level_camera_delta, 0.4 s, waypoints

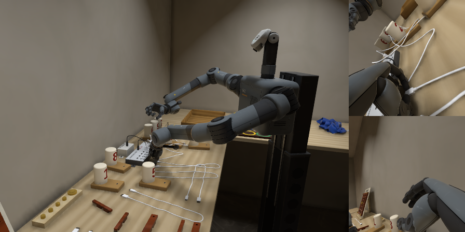R -109 397 1475, -19 37 -91, -83 -56 -6, 34, tips 17 22 124, 26 72 125, 6 72 124, -13 40 66. L -89 606 1288, -22 97 4, 9 6 -99, 1, tips 17 -33 107, 25 -56 109, 6 -45 64, -13 -42 57. Base. Camera 607, 1 26 97, 100 -3 0

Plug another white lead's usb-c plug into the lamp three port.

R500501500500500500501t500499500i500500500r500500500 L501503499500501500499t502489495i499511494m500500500r500501500 B500500500
